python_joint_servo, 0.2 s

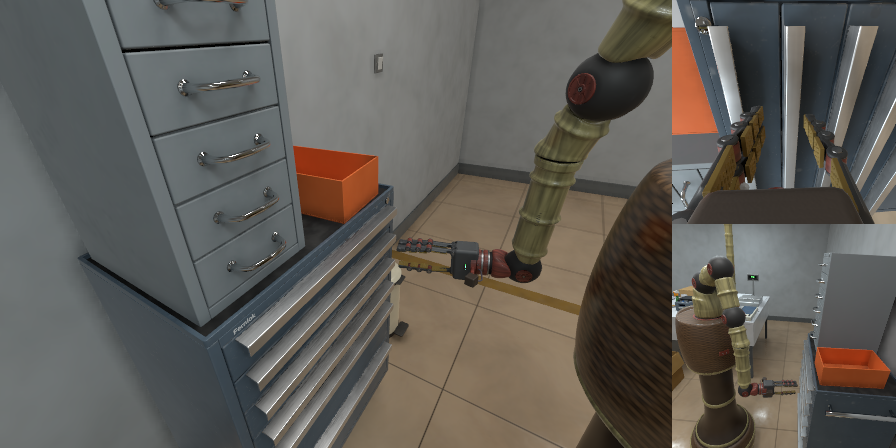R joints -4 66 81 29 124 84 -89, 534 262 83, 51 86 -7, -1 -8 -100, 50. Torso joints 464. Camera -155 561 606, 86 -14 -49, -19 -98 -6
arm.servo_j([-0.065, 1.156, 1.414, 0.507, 2.171, 1.466, -1.548])
arm.gripper.move(0.050)
torso.move(0.464)

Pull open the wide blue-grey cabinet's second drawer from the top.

arm.servo_j([-0.056, 1.350, 1.294, 0.399, 2.190, 1.511, -1.500])
